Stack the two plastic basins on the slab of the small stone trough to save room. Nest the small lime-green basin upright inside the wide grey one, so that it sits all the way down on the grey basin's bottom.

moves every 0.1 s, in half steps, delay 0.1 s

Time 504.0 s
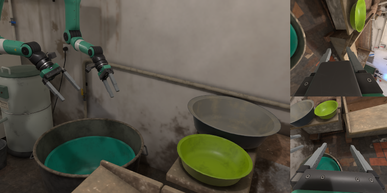C521 R421597496569569478448525418080e322545529 L463610539547571447549429449052e393552614

R500546500e500548500 L500546500e500548500
R500546500e500548500 L500546500e500548500
R500546500e500548500 L500546500e499548502
R500548500e500548500 L500548500e500548500
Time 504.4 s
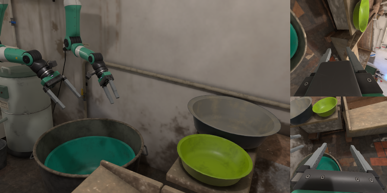C521 R421606496569569478448525418080e322554529 L463619539547571447549429449052e393561614

R500550500e500548500 L500548500e500548500
R500546500e500548500 L500544500e499548502
R500536500e498548499 L500536500e498548503
R500524500e498536499 L500524500e498536503
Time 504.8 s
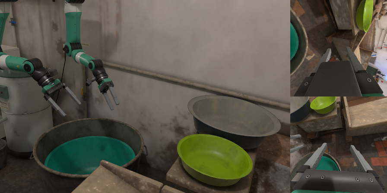C521 R421615496569569478448525418080e322563529 L463628539547571447549429449052e393570614

L500512500
hold
hold
hold
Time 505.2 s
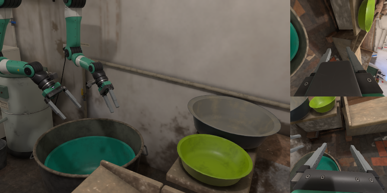C521 R421618496569569478448525418080e322567529 L463631539547571447549429449052e393575614

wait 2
B505501500
B514502500
B526503500
B537504500
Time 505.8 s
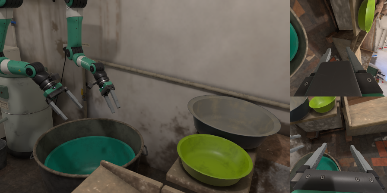C521 R426618494568569478448525418080e327567527 L468631537546571447549429449052e398574613

B546505500
B554506500
B560507500
B564508500
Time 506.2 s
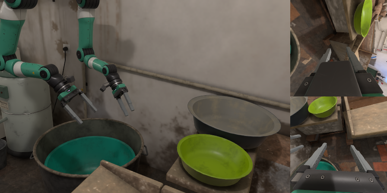C521 R447618486569569478448525418080e348567519 L489631529547571447549429449052e419574604

B566509499
B567508499
B566508500
B562507500
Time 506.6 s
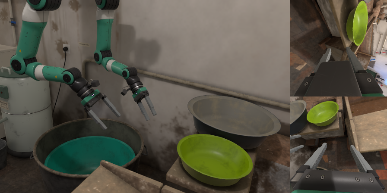C521 R471618477569569478448526418080e368567511 L513631520547571447549429448052e439574597

B556507500
B549506500
B541505500
B531504500
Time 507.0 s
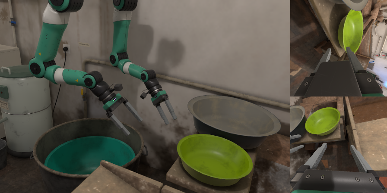C521 R493618468569569478448526418080e391567502 L535631511547571447549429449052e462574588

B521503500
B509501500
hold
hold
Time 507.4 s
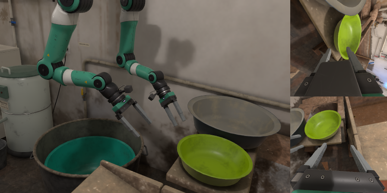C521 R500618466568569478448525418080e400567499 L542631508546571447549429448052e471574584

hold
hold
hold
hold
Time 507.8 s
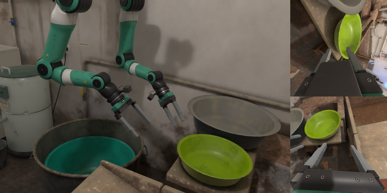C521 R499618466568569478448525418080e400567499 L541631508546571447549429448052e471574584

L506506492
L514512480502500501496
L525526469507500505500
L532538459509500509492
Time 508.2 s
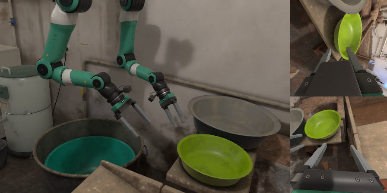C521 R499618466568569478448525418080e400567499 L543633505546572448549431448051e474575581

L536550457509500509500
L535554458507502507496
L530552465
L525546469502500501496
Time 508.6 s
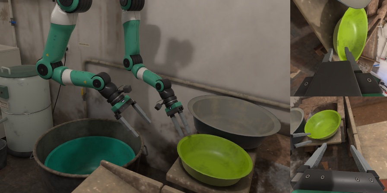C521 R500618466569569478448525418080e400567499 L550643498542576451552435444040e485575570

L520536475
L516528482
L510516490
hold
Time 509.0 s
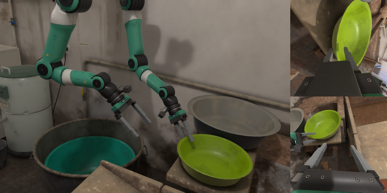C521 R500618466569569478448525418080e400567499 L553648494542576451552435444036e490574564

hold
L500500500502500501464
hold
hold
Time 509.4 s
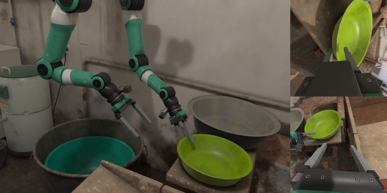C521 R500618466569569478448525418080e400567499 L553649494542577451552436444026e490574564

hold
hold
hold
L501498498498500499500
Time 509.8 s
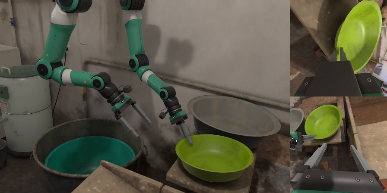C521 R500618466569569478448525418080e400567499 L553649494542577452553436443007e490573564

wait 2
L495490489497500498500
L490480480495500497500
L485456470492500494500
L485430470487500488500
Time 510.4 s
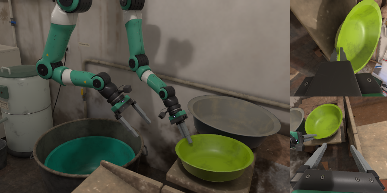C521 R500618466569569478448525418080e400567499 L552647492543576451552435444007e489574564

L494402484483500486500
L507386505482500484500
L523386533485498487500
L538396557488492489500
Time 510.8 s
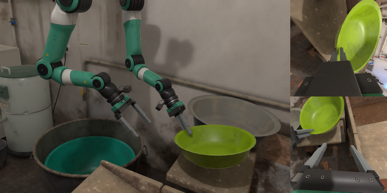C521 R500618466569569478448526418080e400567499 L551629490548568444547427451007e483575571

L552418582493482493500
L561436597496474495500
L567458606498468496500
L569472613500466497500
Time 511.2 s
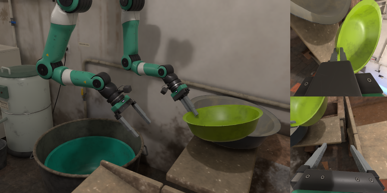C521 R500618466569569478448526418080e400567499 L559615502555564447548423458007e479575576

L571486617501464498500
L570496619501464498500
L570504619501464498500
L570508619501466498500
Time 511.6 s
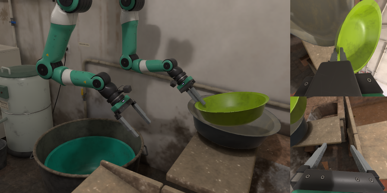C521 R500618466569569478448526418080e400567499 L571612523565564460556423469007e478575577

L570512619502466497500
L570516616502466497500
L562516606501466498500
L554516593501472498500
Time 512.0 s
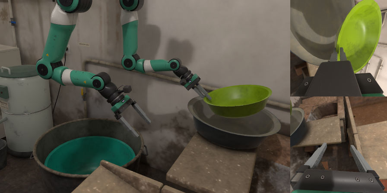C521 R500618466569569478448526418080e400567499 L584614544573564475561423481007e480575576

L540512571501478498500
L527510551500486497500
L516504529500492497500
hold
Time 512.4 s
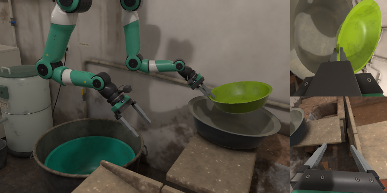C521 R500618466569569478448526418080e400567499 L592616558575564487564423490007e485575575

hold
hold
L500512500500500500500
L498528499500500503500
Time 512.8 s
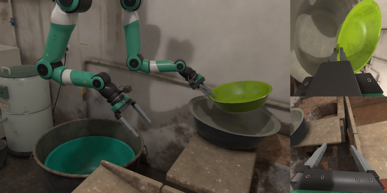C521 R500618466569569478448525418080e400567499 L593617559576564488564423491007e486575575

L497550500502500511500
L496568499504500518500
L494576501505500523500
L493576500506500526500
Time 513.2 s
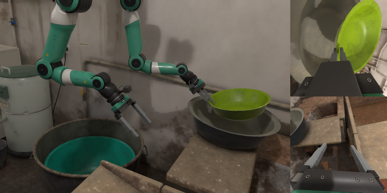C521 R500618466569569478448525418080e400567499 L592627559570571489570430489007e489575575

L494570501504500525500
L494564501504500522500
L497556500503500517500
L497550500502500514500
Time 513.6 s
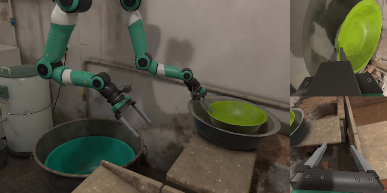C521 R500618466569569478448525418080e400567499 L591640560557582492581443487007e497573573

L497540500501500508500
L497530500501500506500
L497516500
L500506500
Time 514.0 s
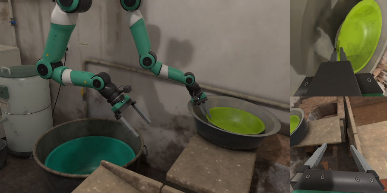C521 R500618466569569478448525418080e400567499 L590648560551586493585448487007e503571572

hold
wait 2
L500500500500500500518
hold
hold
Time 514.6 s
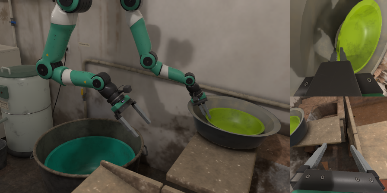C521 R500618466569569478448525418080e400567499 L590648560551586493585449487009e503571572

L500500500
hold
hold
L497494500
L492482501500500497500
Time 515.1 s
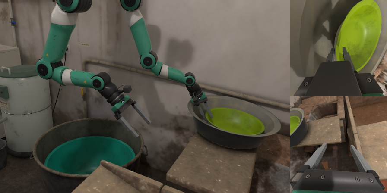C521 R500618466569569478448525418080e400567499 L591648560551586493585448487025e504571572

L483466503500500493500
L478448504498500489500
L473436503499500484500
L470428504497500480500
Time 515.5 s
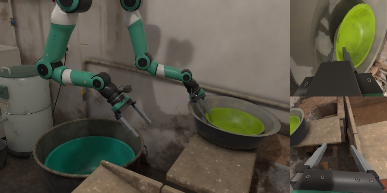C521 R500618466568569478448525418080e400567499 L587641560555583492582444487025e497573573

L468422504496500478500
L465416504496500475500
L461412507496500470516
L454408506496500470500
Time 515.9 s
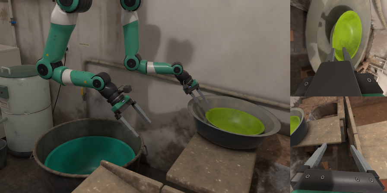C521 R500618466568569478448525418080e400567499 L581626561566574491573433488025e482575575

L448408507496500470535
L447412506496500475500
L454428506498500479526
L462448505498500486500
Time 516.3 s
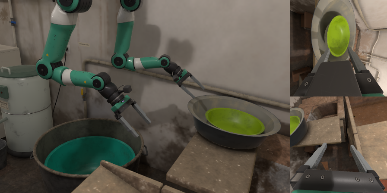C521 R500618466568569478448525418080e400567499 L572610562578562489561421490067e465574578

L476468503499500492500
L489484502
hold
hold
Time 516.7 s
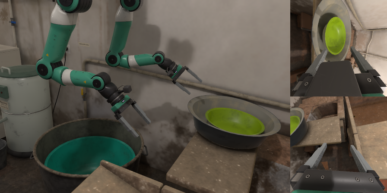C521 R500618466569569478448525418080e400567499 L568604563581558489557418491080e458572579

hold
hold
hold
hold
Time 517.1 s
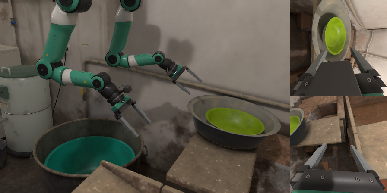C521 R500618466569569478448525418080e400567499 L568604563581558489557418491080e458572579

hold
hold
hold
hold
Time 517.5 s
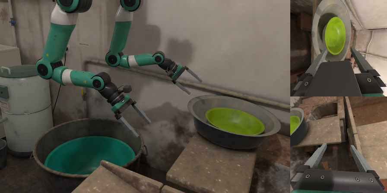C521 R500618466569569478448525418080e400567499 L568604563581558489557418491080e458572579

done
